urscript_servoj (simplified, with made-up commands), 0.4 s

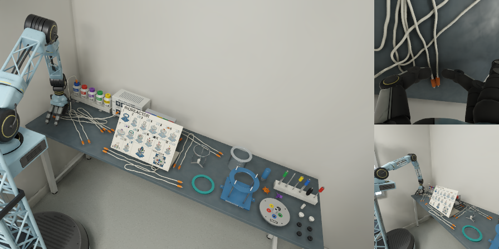R joints -12 59 11 100 -18 28 -153, 659 229 831, -7 -1 -100, -99 -14 7, 21, tips 0 -23 158, 30 125 157, 0 21 160, -30 124 157. Torso joints 650. Base. Camera -469 -833 2015, 77 12 -62, 28 -94 17
servoj([-0.2174, 1.0239, 0.1853, 1.7402, -0.3207, 0.4807, -2.6685])
rq_move(221)
set_thumb([0.000, -0.023, 0.158])
set_index([0.030, 0.125, 0.157])
set_middle([0.000, 0.021, 0.160])
set_ring([-0.030, 0.124, 0.157])
set_torso([0.650])
set_base([0.000, 0.000, 0.0000])

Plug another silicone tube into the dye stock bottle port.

servoj([-0.2303, 0.9524, 0.2088, 1.7741, -0.3137, 0.5229, -2.6424])
rq_move(234)
set_thumb([0.000, -0.019, 0.156])
set_index([0.030, 0.124, 0.157])
set_middle([0.000, 0.014, 0.157])
set_ring([-0.030, 0.124, 0.158])
set_base([0.000, 0.000, -0.0004])
